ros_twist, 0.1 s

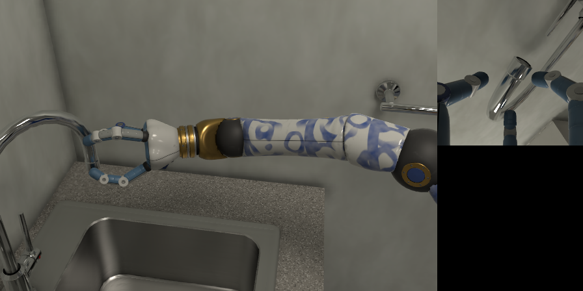R 730 482 1159, 44 90 0, -90 44 0, 62, tips 0 -39 146, 34 19 147, -34 19 146. Camera 9 716 1696, 66 -46 -59, -57 -82 -1

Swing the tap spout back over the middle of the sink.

twist: {linear: {x: 0.000, y: 0.000, z: 0.000}, angular: {x: 0.00, y: 0.00, z: 0.00}}
gripper: {position: 0.060}
thumb: {thumb_x: 0.000, thumb_y: 0.009, thumb_z: 0.000}
index: {index_x: -0.009, index_y: -0.011, index_z: 0.001}
middle: {middle_x: 0.011, middle_y: 0.000, middle_z: 0.001}
